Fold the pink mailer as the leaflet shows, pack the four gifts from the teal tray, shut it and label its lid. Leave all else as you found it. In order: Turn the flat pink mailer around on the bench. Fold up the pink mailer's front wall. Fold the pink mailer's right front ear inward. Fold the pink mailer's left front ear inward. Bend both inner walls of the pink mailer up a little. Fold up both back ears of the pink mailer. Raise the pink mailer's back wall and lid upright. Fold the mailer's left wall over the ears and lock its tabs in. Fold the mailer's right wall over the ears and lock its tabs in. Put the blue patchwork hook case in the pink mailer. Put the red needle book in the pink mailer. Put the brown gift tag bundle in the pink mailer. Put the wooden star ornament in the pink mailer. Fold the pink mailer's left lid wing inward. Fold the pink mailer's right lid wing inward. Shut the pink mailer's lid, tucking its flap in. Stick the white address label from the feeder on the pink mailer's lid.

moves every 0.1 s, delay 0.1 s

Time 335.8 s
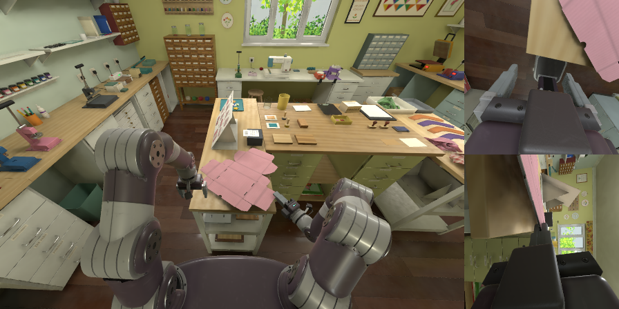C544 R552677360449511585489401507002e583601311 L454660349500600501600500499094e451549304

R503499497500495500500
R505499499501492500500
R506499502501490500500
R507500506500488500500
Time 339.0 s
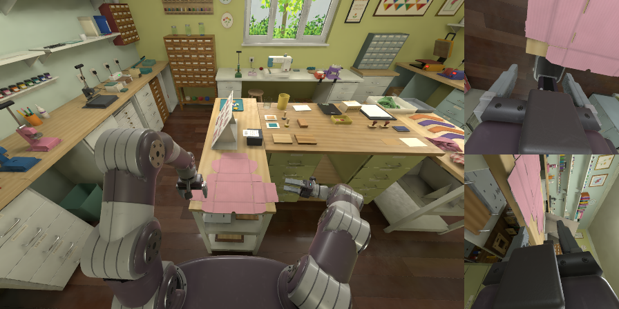C544 R568676373407511535487401498060e592621318 L454660349500600500600500499094e450549304

R496458477
R497474485500499500500
R498491494
hold
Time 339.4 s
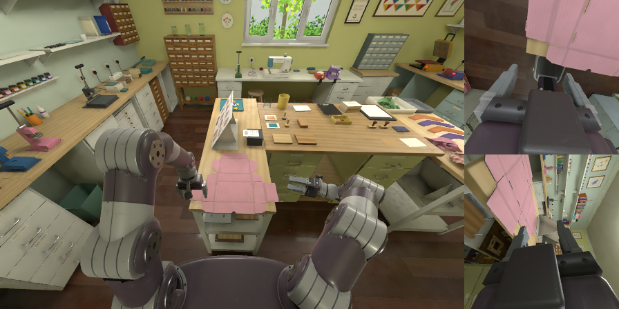C543 R568662366407512535487401498060e593601314 L454660349500600501600500499094e451549304

hold
hold
R497498503500501499500
R494498513501504497500
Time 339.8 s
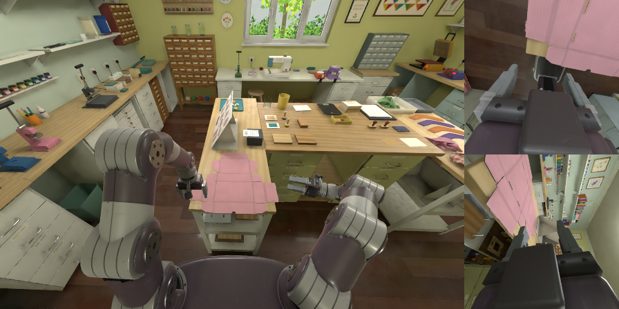C544 R567662366407511534487401498060e593601314 L454660349500600501600500499094e451549304

R490497527501508495500
R486496540500513493500
R483494550500517491500e478477514 Le500500500
R481492556499521489500e472471515 Le500500499
